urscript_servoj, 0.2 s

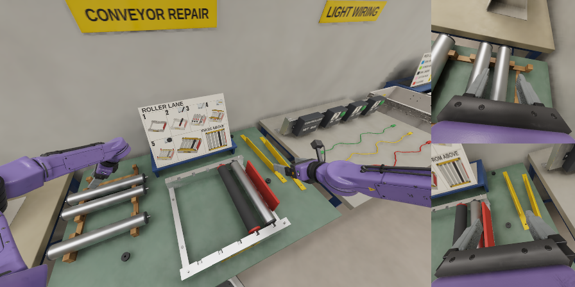R joints 168 45 -7 133 10 14 108, 513 -276 217, 72 26 -64, 34 -94 0, 94. L joints 111 59 42 85 31 119 98, 464 557 127, -30 67 -68, 91 41 0, 59. Torso joints 763. Base. Camera 133 3 684, 72 3 -69, 4 -100 0
servoj([2.9306, 0.7806, -0.1203, 2.3213, 0.1808, 0.2384, 1.8827]) # right
rq_move(0) # right
servoj([1.9439, 1.0260, 0.7294, 1.4920, 0.5430, 2.0836, 1.7176]) # left
rq_move(95) # left
set_torso([0.763])
set_base([0.000, 0.000, 0.0000])

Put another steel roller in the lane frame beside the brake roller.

servoj([1.8693, 1.0954, 0.8226, 1.4828, 0.6287, 1.9502, 1.7576]) # left
set_base([0.000, 0.000, 0.0001])
